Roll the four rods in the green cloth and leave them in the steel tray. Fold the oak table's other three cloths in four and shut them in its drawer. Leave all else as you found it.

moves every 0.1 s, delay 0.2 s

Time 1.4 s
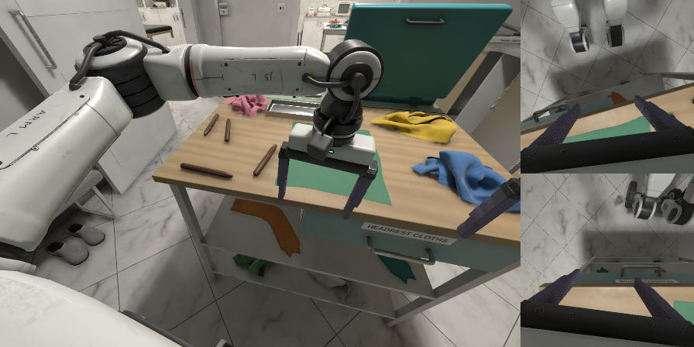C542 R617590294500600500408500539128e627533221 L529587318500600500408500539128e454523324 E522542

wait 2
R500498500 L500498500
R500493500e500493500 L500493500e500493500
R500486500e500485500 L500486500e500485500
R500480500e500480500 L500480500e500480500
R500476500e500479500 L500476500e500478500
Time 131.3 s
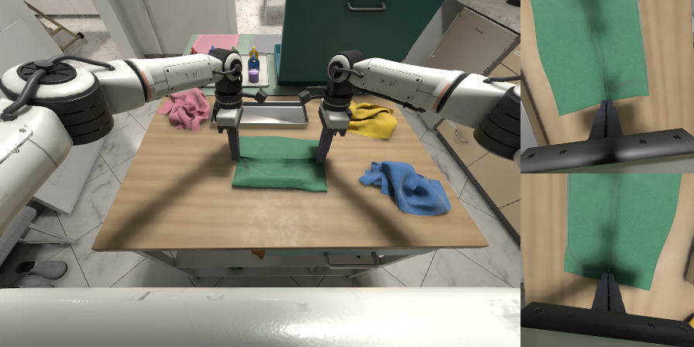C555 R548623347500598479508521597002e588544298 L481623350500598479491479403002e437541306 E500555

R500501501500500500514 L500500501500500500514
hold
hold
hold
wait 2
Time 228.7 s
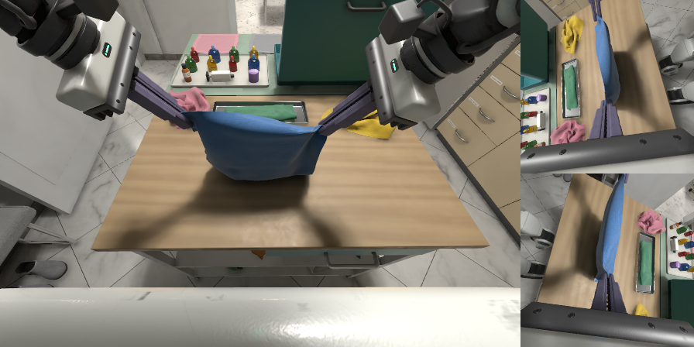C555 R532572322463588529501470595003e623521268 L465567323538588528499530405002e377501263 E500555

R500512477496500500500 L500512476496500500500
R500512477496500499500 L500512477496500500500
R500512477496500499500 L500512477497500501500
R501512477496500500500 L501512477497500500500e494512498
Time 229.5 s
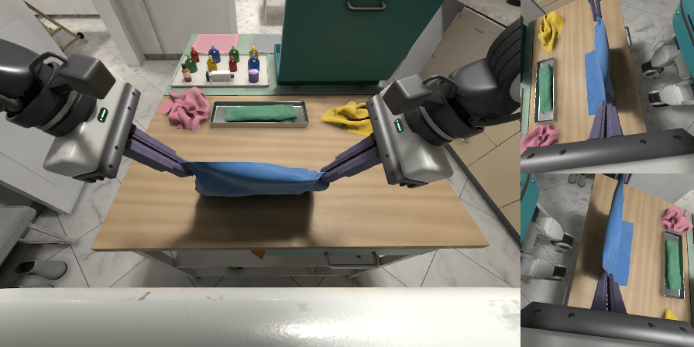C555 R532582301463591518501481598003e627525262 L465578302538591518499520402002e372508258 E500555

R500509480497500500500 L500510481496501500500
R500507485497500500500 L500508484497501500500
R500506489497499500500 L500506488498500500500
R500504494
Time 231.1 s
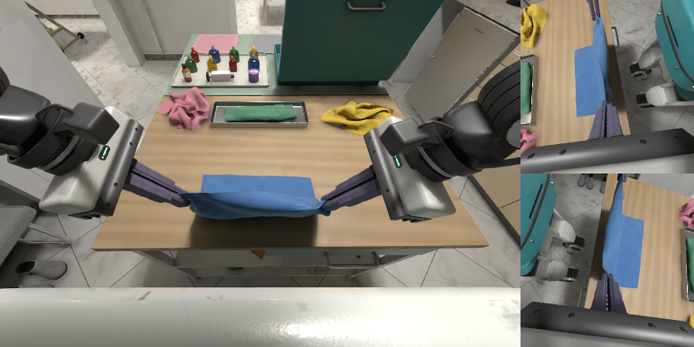C555 R532590292464593510501490599003e627526262 L464585294536593510499511401002e371510259 E500555

R501515509494500497500 L498515514494500503500
R501515510494500497500 L498515515494500503500e511504521
R501515512495500496500 L498515518494500503500e512505522
R501515514497500496500 L498515519495500503500e515503522
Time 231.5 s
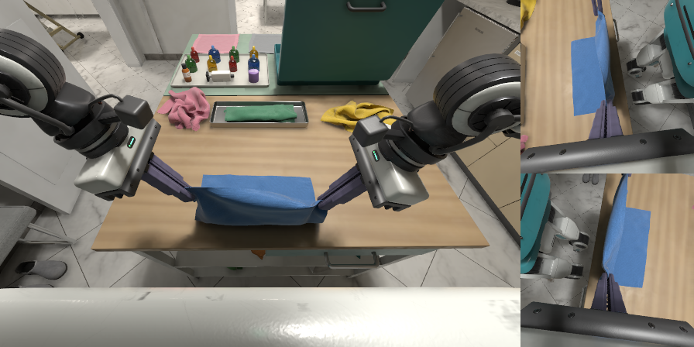C555 R532596296468595501501499600003e623527269 L464591300531595500499501400002e377510269 E500555

R500514516498500496500 L498515520495500504500
R501515517498500496500 L498516521495500504500
R501515517497500496500 L498517522495500504500
R501515517497500496500 L498518521495500504500
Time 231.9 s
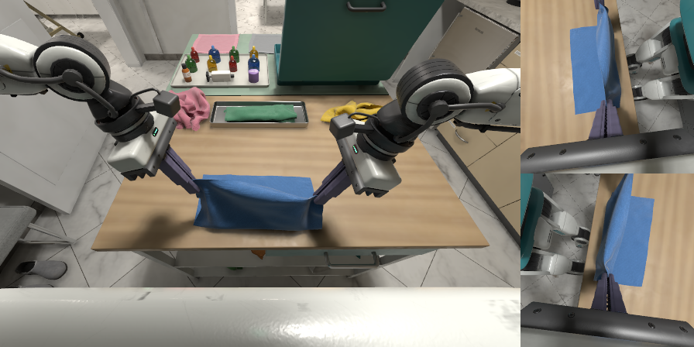C555 R533603303474597496501504600003e618528276 L463598309526596492499492400002e383511278 E500555

R501517516498500496500 L498519520495500504500
R501518516498500496500e486502514 L498521520495501504500
R500518516497500496500 L498523520495501504500
R500518516497500496500 L498523519495500504500
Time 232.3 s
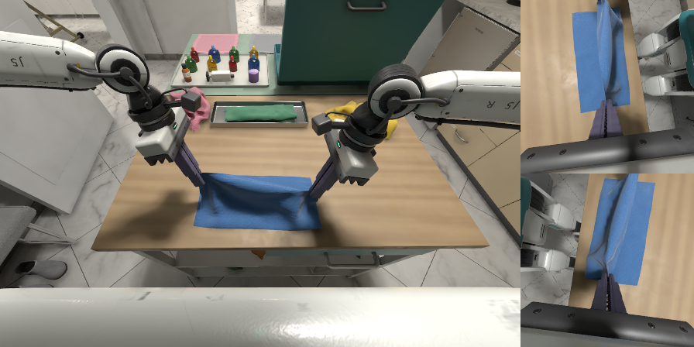C555 R533610310480598491501509600003e612530283 L462607318520597483499483401002e392515288 E500555

R501516513498500497500 L498520516496500503500
R501513510498499497500 L499516512497501503500
R500507506 L499509506
hold
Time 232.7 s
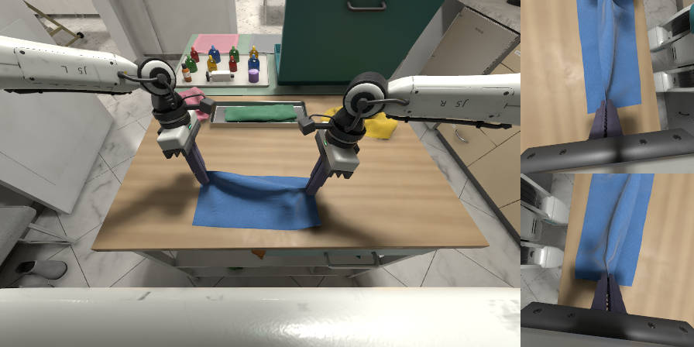C555 R533618316486598487501514599003e606533288 L462616325514596476499476403002e401521295 E500555

L500499500500500500500
hold
hold
hold
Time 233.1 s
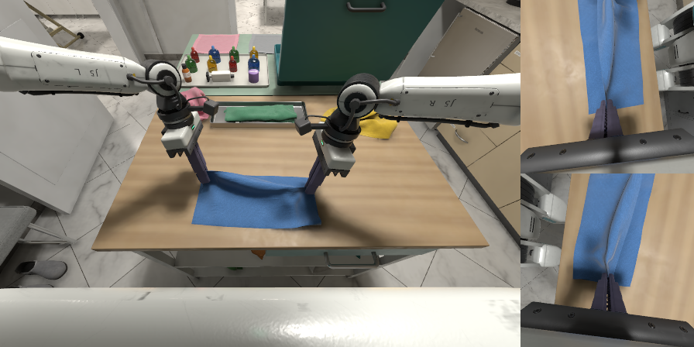C555 R533618317486598486501514599003e605533289 L462617326514596476499476403002e401522296 E500555

hold
R501503502 L499503503499500500500
R501506504 L499507506
R501508506 L499509508498500500500
R501507507 L499510509
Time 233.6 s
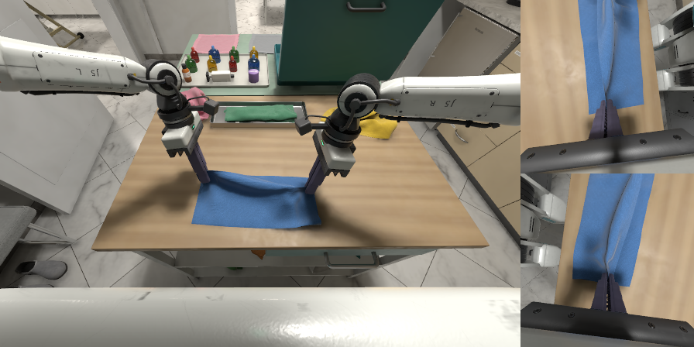C555 R534619317486598487501514599003e605534289 L462618326514596475499475403002e402523297 E500555

R501507506 L499509508499500500500
R501506505 L499507506499500500500
L500504504
R500501501
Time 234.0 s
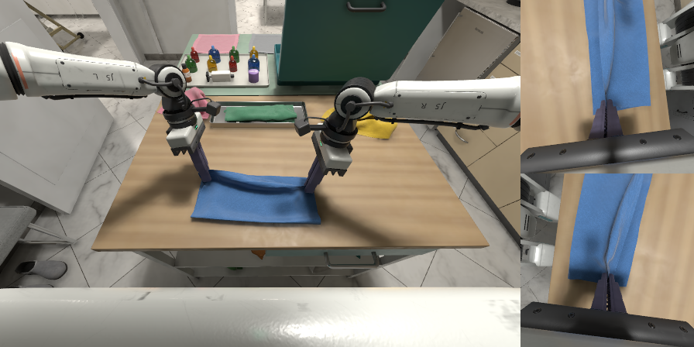C555 R534622320486598486501514599003e604535290 L461622330514595473499473404002e405527299 E500555

hold
hold
R500500502500500500507 L499502502500500500510
R500499503500500500517 L499502504500500500518
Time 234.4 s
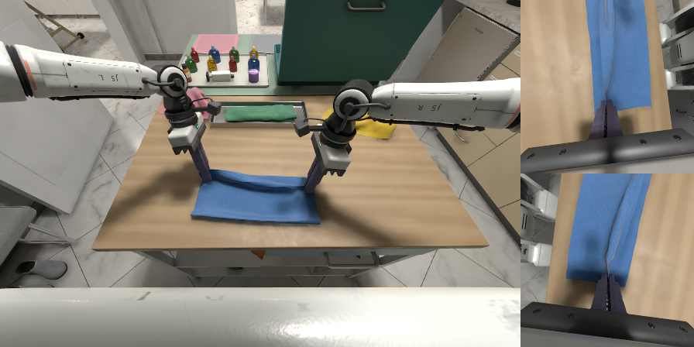C555 R534623320486598486501514599003e604536290 L461622330514595472499472404002e406527299 E500555

R500499504 L500501505
R500499505500500500527 L500501506501500500528
R500499505 L500501506
R500498505500500500505 L500498506501500500510
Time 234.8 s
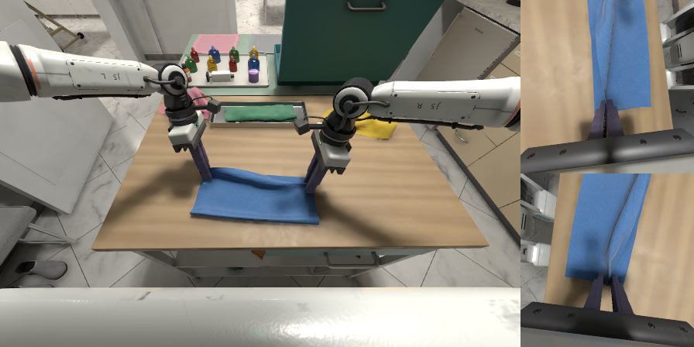C555 R534622322486598487501514599030e603536290 L461622332514595472499472404025e407528299 E500555

R500495506 L499495506
R501491507501500500505 L498491506502500500505
R502486508502500500500 L498486506504500500500e496487496
R503482509503500500505 L497482506505500500505e494483494
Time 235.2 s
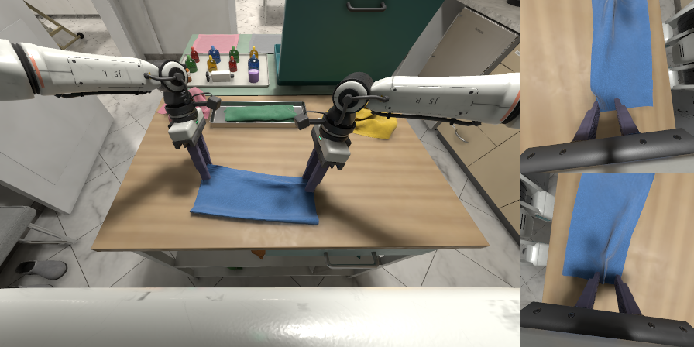C555 R534620324486598487501513599040e603535291 L461620335514596474499474404040e407527299 E500555

R503480509503500500500 L496480506506499500500
R503480508503500500505 L495481506506499500505
R502483507503500500500 L496483505505500500500
R502487505 L497487504504501501500
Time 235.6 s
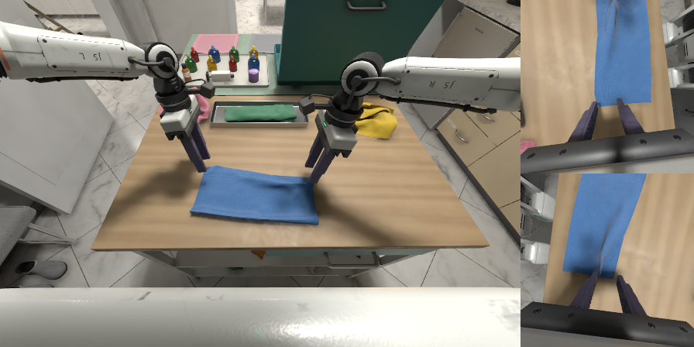C555 R536611328486599491501509600050e604531290 L459612338514597483499482402050e403520296 E500555

R501493502 L499493502
R500498501 L500498501500500500500
hold
hold
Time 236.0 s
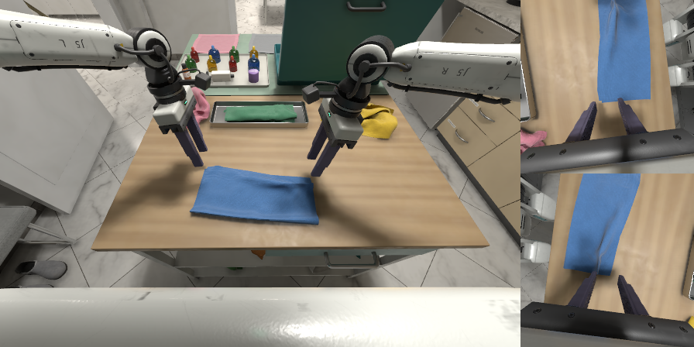C555 R536608330486599493501507600050e604529289 L459608339514598486499486401050e402518295 E500555

R497504494502501497494
R494508488503501495488e495495503
R492510484504501493500e491492505
R492512482504502492483
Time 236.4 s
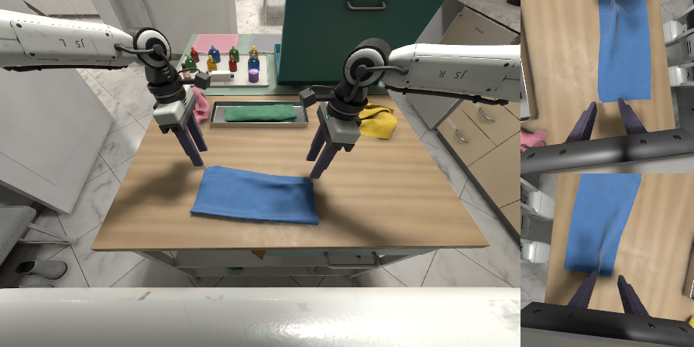C555 R535610327490599495502505600049e603528290 L459608339514598486499486401050e402518295 E500555

R493513485503502494500
R495513489502501496500
R498514494
R499514498500500499500
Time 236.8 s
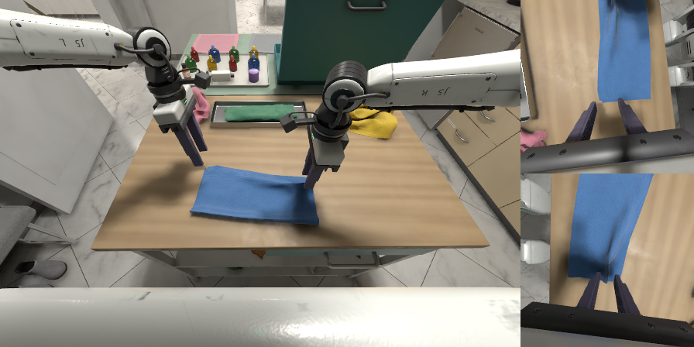C555 R532615321499600500504500600032e599527293 L459608339514598486499486401050e402518295 E500555

R500514499
R500515500
R501513500
R501510500
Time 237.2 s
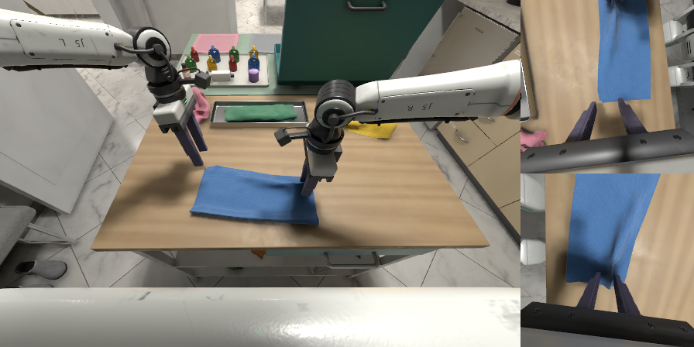C555 R531621320500600500504500600032e598530294 L459608339514598486499486401050e402518295 E500555

R500506500
hold
hold
hold
R500501502500500500508
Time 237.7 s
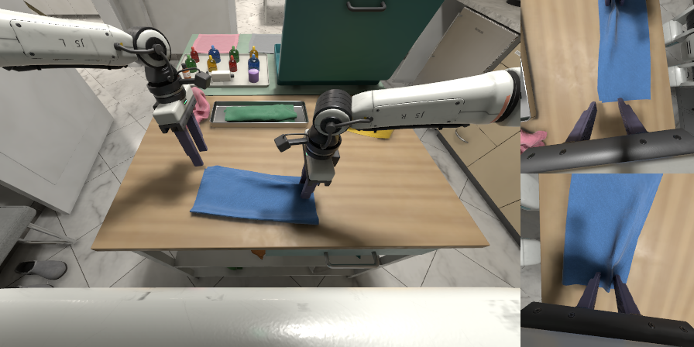C555 R532624320500600500504500600032e597532294 L459608339514598486499486401050e402518295 E500555

R500501504500500500516
R500502505 L500500500
R500501505500500501524
R500501505
R500502505500500500508
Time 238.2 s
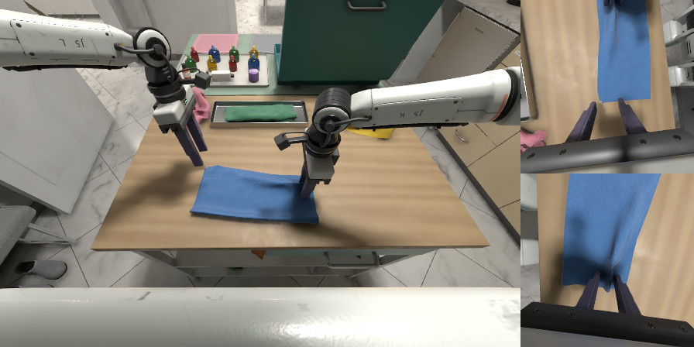C555 R532624322500600500504500600054e597532294 L459608339514598486499486401050e402518295 E500555

R500502505
R500501504
R500501503
R500501502
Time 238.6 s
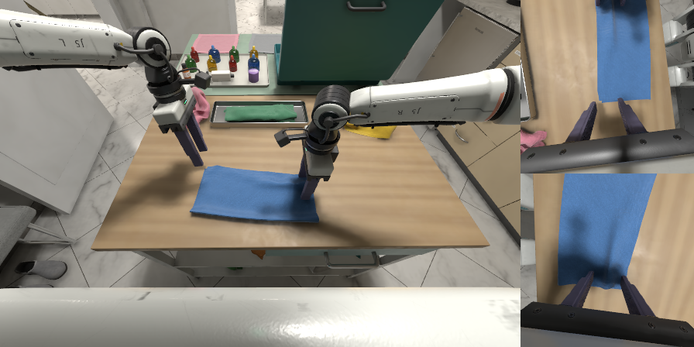C555 R532624324500600500505500600064e597532295 L459608339514598486499486401050e402518295 E500555

R499496502
R498491502
R497486502
R497484502
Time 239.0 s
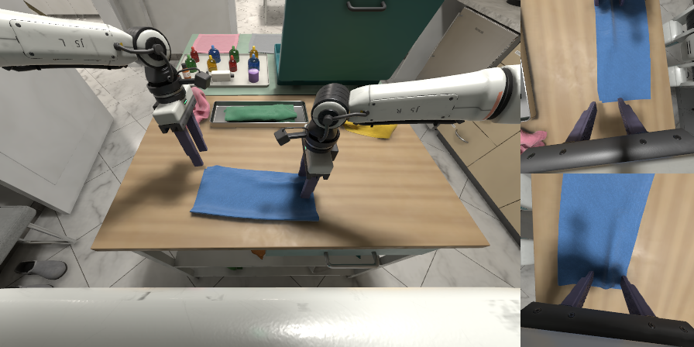C555 R531622324500600500505500600064e596531295 L459608339514598486499486401050e402518295 E500555

R497486502
R497489501
R498493501
R500498500
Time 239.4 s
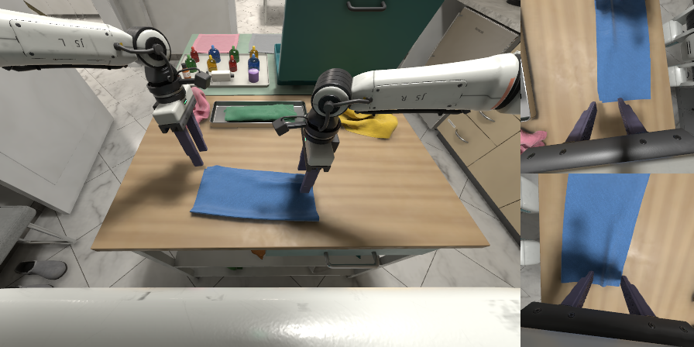C555 R530616325500600500504500600064e596528295 L459608339514598486499486401050e402518295 E500555

hold
hold
R498499501500505500500 L502500494503505500500
R495498502500510500503 L505500488505511499504
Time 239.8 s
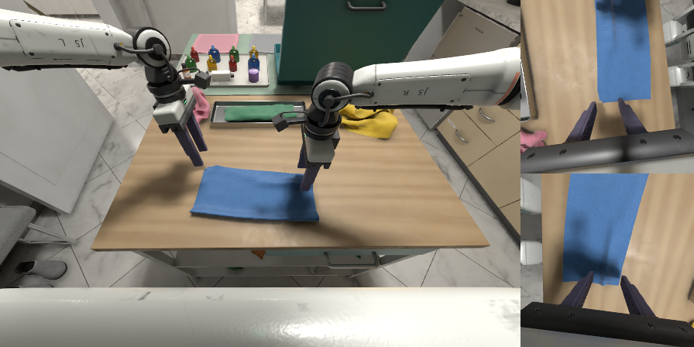C555 R530615325500600500504500600064e596528295 L459608339514598486499486401050e402518295 E500555

R494497502500513500500 L506500484506514499500
R494497503500515500500 L507500483506515500505
R494497503500516500500e493495503 L507500483507516500500
R494497502500516500500 L507500482507517500500
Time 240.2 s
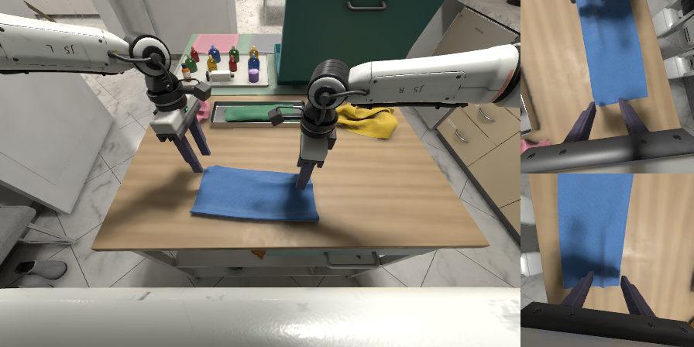C555 R528614326500600500523500597067e594528296 L461608332512599492479495402055e399515292 E500555

R493497503500516500500 L507500482506517501500
R493497503500516500500 L507500482506516501503
R493498503500516500500 L508500482506516501500
R493498502500516500503 L508500483506517502500e502492498
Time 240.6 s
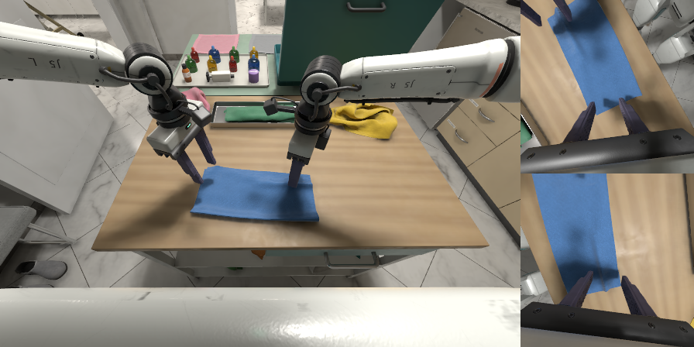C555 R525613328500600500547500588067e590527297 L464608324510599500455504411058e396513290 E500555

R493497502500516500500 L508500484506517502500e504492499
R493497502501516500500 L509500484505517502503e504494500
R491498502501516500500 L510500486505517502500e507494502
R490499502500516500500 L510501487505516503500
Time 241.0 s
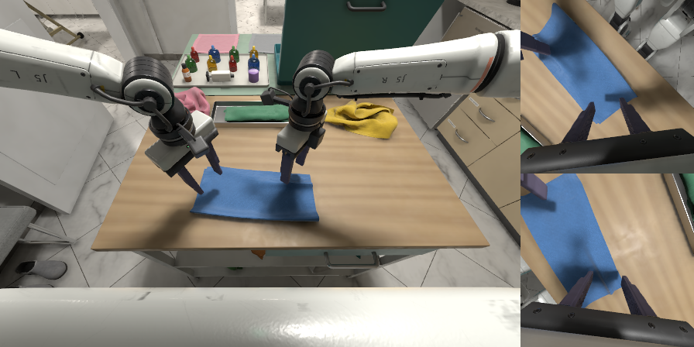C555 R521612329500600500567500574067e588526298 L468608317509599507433511426061e397510290 E500555

R490500502500517500500 L512501489504517503500
R488501501500517500500 L514500490504517503503
R487501501500517500500 L515501491503517503500
R486501500500517500500 L517502492503517504500
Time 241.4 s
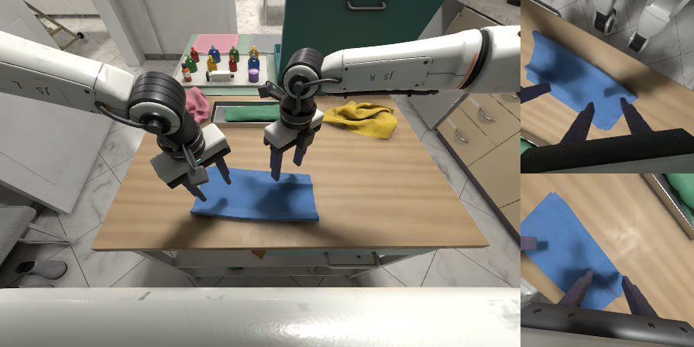C555 R517612329500600500584500554070e583526300 L473608312506599512416512447064e402508292 E500555

R485501501500517501500 L518504492503517504500
R484501501500518501500 L519504493503517504500
R483502501500518500500 L520505493503517503500
R482503501500517500500 L520505493503516503503
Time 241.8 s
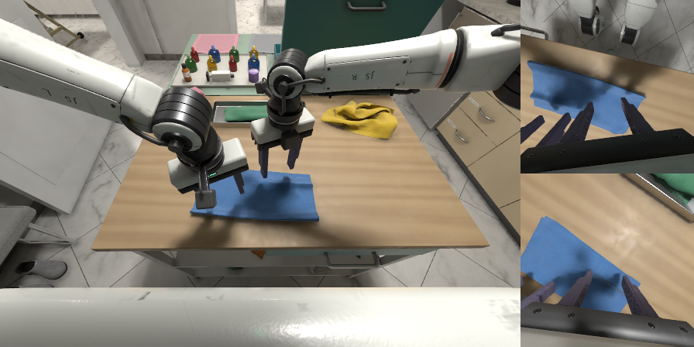C555 R510612330500600500596500529070e577526302 L481609308504599515404508472064e412507296 E500555

R482503500500516500500e483498503 L520506494503516504500e528498508
R484503500500515500500 L519506495503515504505e527499507
R486503501501513500500 L517507495502513503500e524500505
R488505501501511500500 L514508496501510503500e520503505
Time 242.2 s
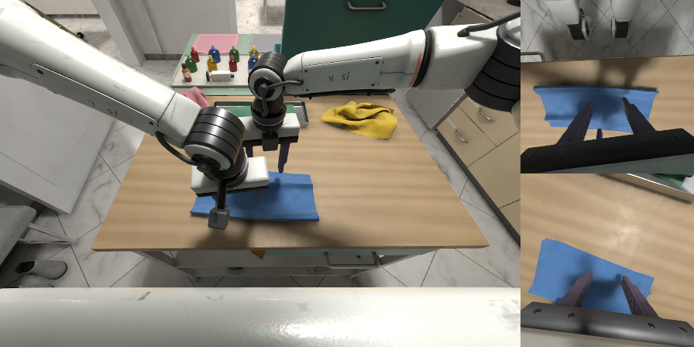C555 R502614330500600499600500504070e569527303 L490612305502598519400503496069e424507300 E500555

R491505500500508500500 L510508498501507502500
R494506500500504500500 L507508499501504501500
R497508500500502500500 L504509499500502500500
R499510500 L502511500
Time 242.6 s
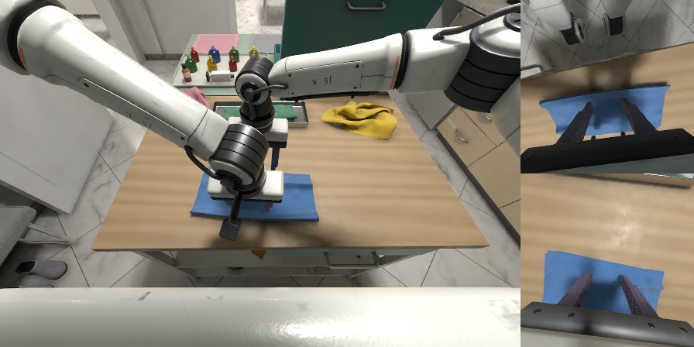C555 R498616330500600500600500492070e565528304 L495616304501598521400500508069e432509301 E500555

R499513500 L501513500
R499515500 L501513500
R499514500 L501512500
R500511500 L500510500
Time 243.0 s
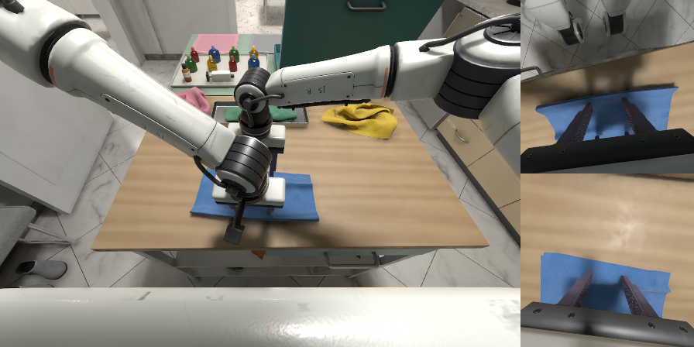C555 R498621330500600500600500491070e564531304 L495621304502598520400500509069e433512303 E500555

R500506500 L500506500
R500502500
hold
hold
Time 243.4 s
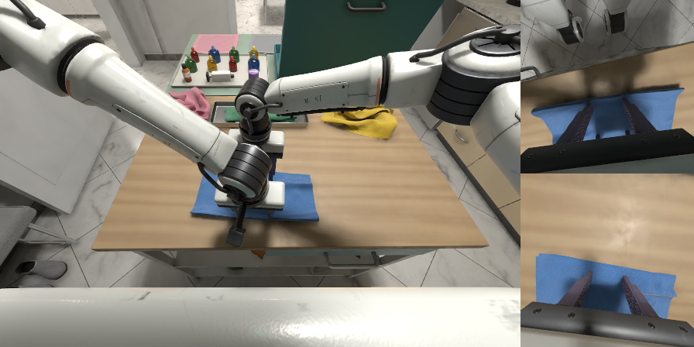C555 R498624331500600500600500491070e564533304 L495623304502598521400500509069e434514303 E500555

R500502500500500500490 L499502499500500500490
R500502500500500500490 L499502499500500500490
R501502500500500500490 L499502499500500501490
hold
L500501499499500500503
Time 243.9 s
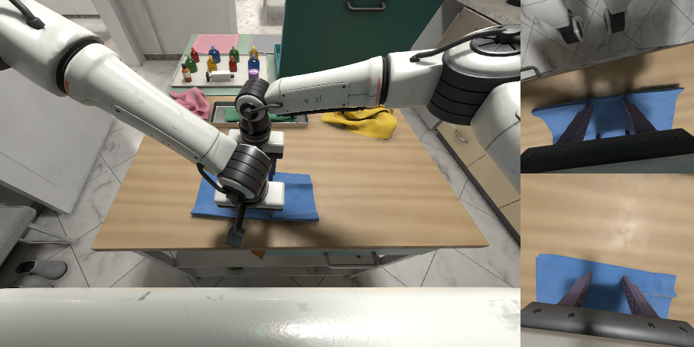C555 R498624331500600500600500491070e564532304 L495623304502598521400500509059e434514303 E500555

R500502500499500500503
R500502500499500500493 L500501500500500500490
L500501500500500500490
L500501500500500500490
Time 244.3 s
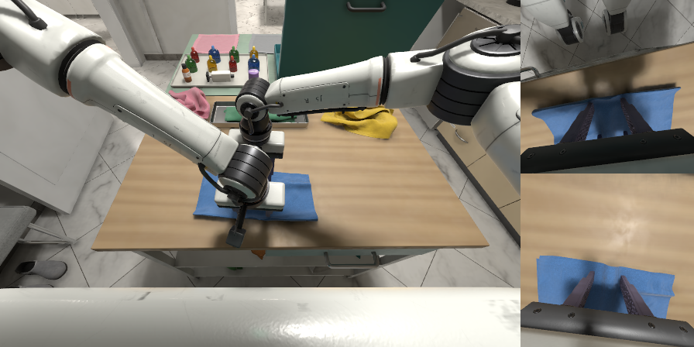C555 R498624331500600500600500491060e564533304 L495623304502598521400500509062e434514303 E500555

hold
L500501500500500500503
hold
R500502500500500500492 L499501500499500500490
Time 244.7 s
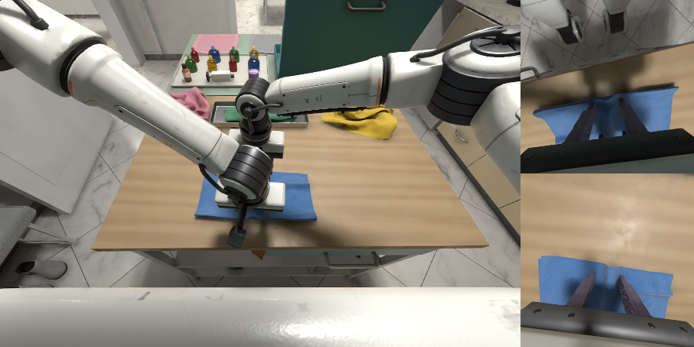C555 R498624331500600500600500491053e564533304 L495624304501598521400500509055e435514303 E500555

L499501500499500499490
L500501500500500499490
hold
L500501500500500500490
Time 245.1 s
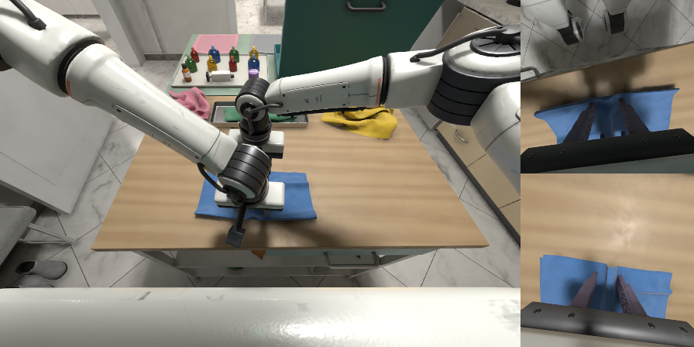C555 R498624331500600500600500491046e564533304 L495623304502598521400500509054e434514303 E500555

L500501500500500500503
R501502500500500500493 L500501500500500500493
hold
L500501500500500500490
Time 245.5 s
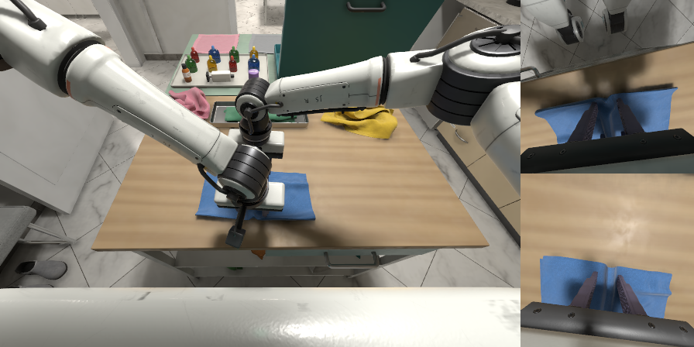C555 R498624331500600500600500491046e564532304 L495623304502598521400500509047e434514303 E500555

R501502500500500500504 L499501500500500500490
L500501499499500500503
hold
L500501500500500500500
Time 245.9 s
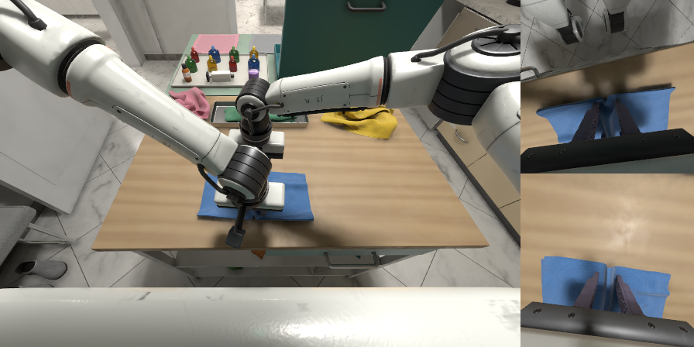C555 R498624330500600501600500491039e564532304 L495623304502598521400500509040e434514303 E500555

hold
R500502500499500500490 L499501500500500500490
R500502500499500500490 L499501500500500500490
R500502500500500500490 L500501500500500500490
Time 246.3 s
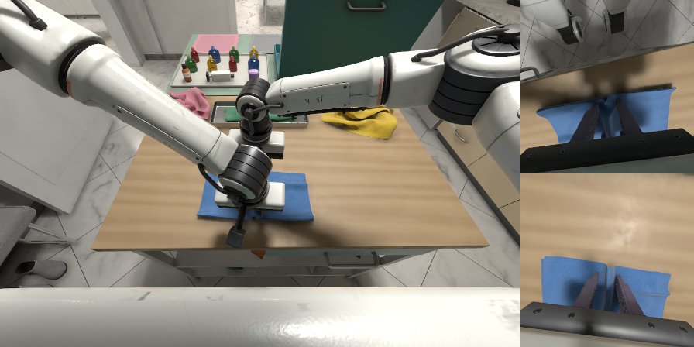C555 R498624331500600500600500491039e564532304 L495623304502598521400500509040e434514303 E500555

hold
hold
R501502500500500500504 L499501500499500500503
R501502500500500500495 L499501500499500500493
